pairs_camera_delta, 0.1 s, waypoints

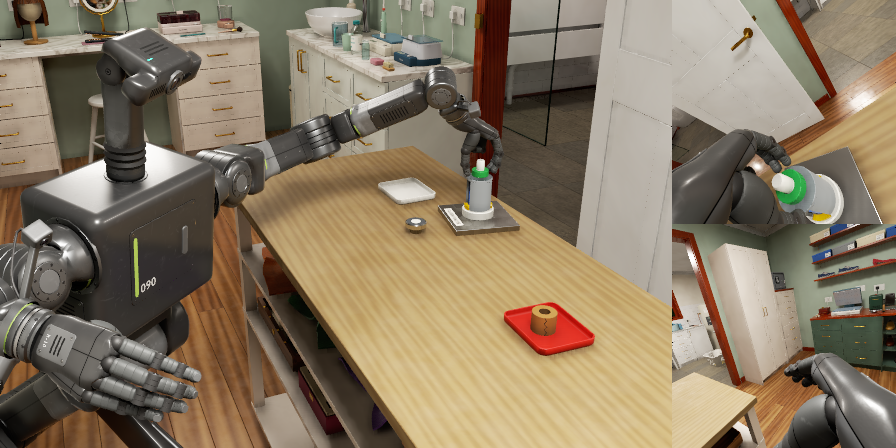R -186 160 802, 76 38 52, 54 6 -84, 96, tips 15 -12 123, 21 106 124, 4 106 125, -13 107 122, -28 104 102. L 327 -126 1641, 2 91 41, -91 18 -37, 51, tips 15 -14 124, 24 -80 126, 6 -80 125, -10 -40 63, -22 -39 57. Base. Camera 699, -2 -91 -41

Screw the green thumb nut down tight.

R: position x=+0 y=+0 z=+0 rotation rx=+0.1 ry=+0.0 rz=+0.0 | L: position x=+0 y=-1 z=+0 rotation rx=-1.1 ry=-46.4 rz=-20.9 grip=-1 thumb thumb_x=+0 thumb_y=+0 thumb_z=+0 index index_x=+0 index_y=+0 index_z=+0 middle middle_x=+0 middle_y=+0 middle_z=+0 ring ring_x=+0 ring_y=+0 ring_z=+1 little little_x=+0 little_y=+0 little_z=+2 | base forward=+0 left=+0 turn_left=+0.0
